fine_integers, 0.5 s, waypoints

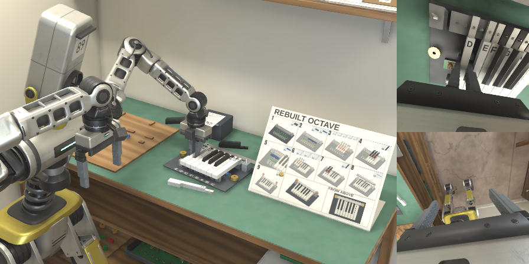R 322 -112 341, 0 0 -100, 0 -100 0, 110. L 203 534 46, 0 -1 -100, 99 -11 0, 13. Base. Camera 1093 -970 1033, -45 77 -46, 86 51 2
32230,-11248,34111,-31395,1,0,11000,20271,53401,4619,23379,20969,-114,1265,0,0,0

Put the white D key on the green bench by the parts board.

32230,-11268,34160,-31395,-1,13,11000,18520,54104,8251,23441,20891,-96,0,39,0,0
